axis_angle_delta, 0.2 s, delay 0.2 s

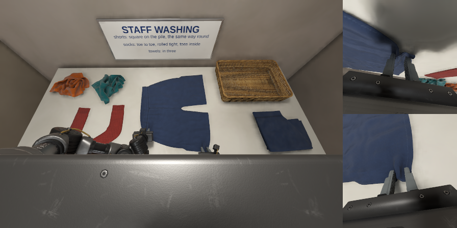R 283 -201 18, 65 1 -76, 1 -100 0, 23. L 403 162 18, 65 1 -76, -2 100 0, 23. Base. Head 0 63. Camera 112 0 821, 46 0 -89, 0 -100 0

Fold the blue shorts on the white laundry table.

right position: 0.0 0.7 -0.3; rotation: 0.82 0.57 0.04 0.5; gripper: 1.1
left position: 0.0 -0.6 -0.3; rotation: 0.57 -0.43 -0.70 0.2; gripper: 1.1
base: 0.0 0.0 0.0
head: -0.1 0.0
